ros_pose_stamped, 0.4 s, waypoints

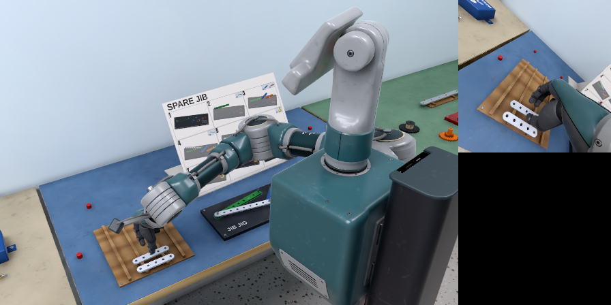R 461 180 854, 1 -1 -100, 99 -15 1, 22, tips 15 29 125, 24 66 126, 6 65 125, -10 40 66, -21 39 59. Base. Camera -286 535 1615, 65 -54 -53, -65 -76 -2
pose: {position: {x: 0.4606, y: 0.1805, z: 0.8539}, orientation: {x: 0.759, y: 0.651, z: -0.001, w: 0.006}}
gripper: {position: 0.0216}
thumb: {thumb_x: 0.0151, thumb_y: 0.0287, thumb_z: 0.1245}
index: {index_x: 0.0239, index_y: 0.0656, index_z: 0.1257}
middle: {middle_x: 0.0065, middle_y: 0.0650, middle_z: 0.1254}
ring: {ring_x: -0.0097, ring_y: 0.0403, ring_z: 0.0658}
little: {little_x: -0.0214, little_y: 0.0390, little_z: 0.0593}
base: {forward: 0.0000, left: 0.0000, turn_left: 0.000}

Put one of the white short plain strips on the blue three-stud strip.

pose: {position: {x: 0.4598, y: 0.1762, z: 0.8221}, orientation: {x: 0.756, y: 0.655, z: 0.001, w: 0.005}}
gripper: {position: 0.0213}
thumb: {thumb_x: 0.0154, thumb_y: 0.0289, thumb_z: 0.1239}
index: {index_x: 0.0244, index_y: 0.0651, index_z: 0.1253}
middle: {middle_x: 0.0065, middle_y: 0.0652, middle_z: 0.1249}
ring: {ring_x: -0.0097, ring_y: 0.0398, ring_z: 0.0655}
little: {little_x: -0.0213, little_y: 0.0390, little_z: 0.0593}
base: {forward: 0.0001, left: -0.0001, turn_left: 0.000}
